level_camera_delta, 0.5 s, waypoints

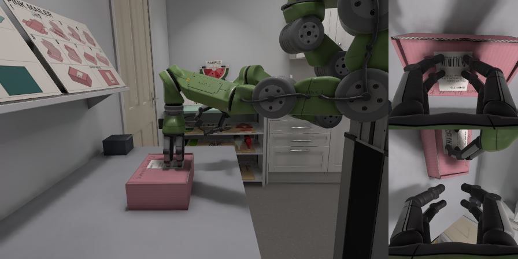R 22 186 867, -72 69 -4, -69 -72 4, 30, tips 18 -23 147, 18 23 147, -18 23 147, -18 -23 146. L -73 263 745, -4 100 0, -6 0 -100, 33, tips 19 25 146, 18 -24 146, -18 -24 146, -18 25 146. Base. Camera 1215, -1 22 98, 100 4 0

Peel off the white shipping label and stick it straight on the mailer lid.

R498501500500500500501t500500500i500500500m500500501r500500501 L491457463500500504519t500510500i500490501m500490500r500510500 B500500500
